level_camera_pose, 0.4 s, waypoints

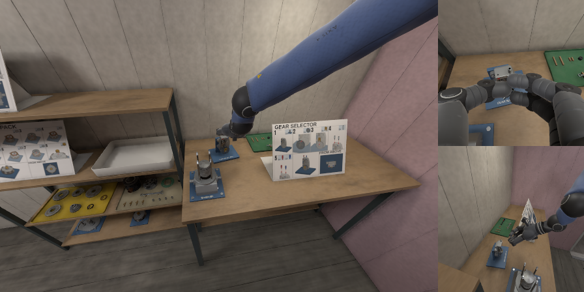R 56 419 641, -7 65 76, 100 6 4, 0, tips 0 -11 158, 15 3 157, -15 9 160. Base. Camera 1452, 0 62 79, 100 0 0
R514605410493565576600506504000t500500500i500500500m500500500 B500500500

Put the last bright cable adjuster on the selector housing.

R506606418490523597592464517000t500507496i500497500m500492496
